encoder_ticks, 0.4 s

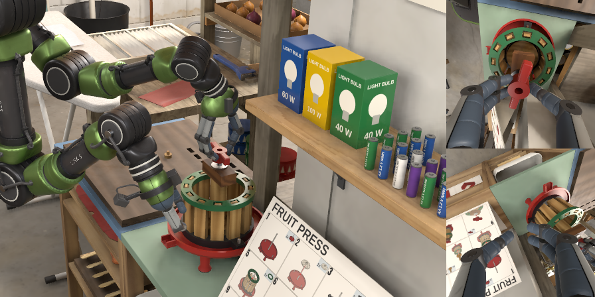R joints 58 -6 137 0 -100 -127, 330 -479 1031, 48 22 -85, 13 94 31, 22, tips 0 -20 145, 12 19 147, -12 19 146. L joints -54 44 70 -29 -88 -122, 510 -298 1056, -2 -13 -99, 99 12 -4, 24, tips 0 20 144, 12 -21 146, -12 -21 146. Torso joints 681. Base. Camera -115 -1528 1773, 41 79 -46, 90 -44 3
2704,1983,3611,2051,908,607,22,0,-20,145,12,19,147,-12,19,146,1436,2543,2849,1714,1046,657,24,0,20,144,12,-21,146,-12,-21,146,681,0,0,2048

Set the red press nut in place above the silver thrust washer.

2703,1983,3612,2050,908,608,22,0,-20,145,12,18,147,-12,18,146,1430,2531,2869,1695,1054,664,22,0,21,144,12,-22,146,-12,-22,146,681,0,0,2048
